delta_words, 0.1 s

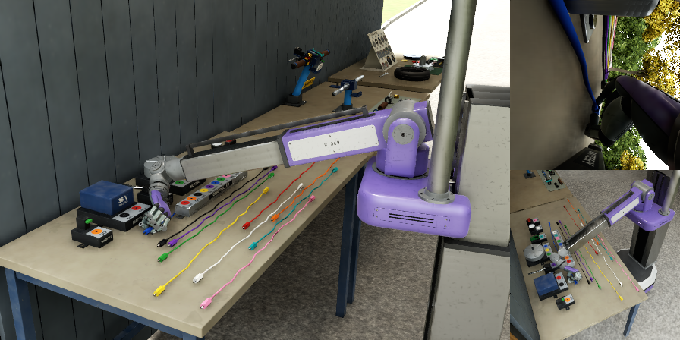R -324 803 1504, -54 58 -60, 71 -6 -70, 5, tips 16 31 103, 18 65 105, 6 36 87, -8 32 78, -18 32 71. Base. Camera 805, 0 37 93, 100 -1 0

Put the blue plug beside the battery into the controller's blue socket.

R down 3 tipaway 0 open 1t502500501i500499500m500500501r500500499l500500500 B500500500
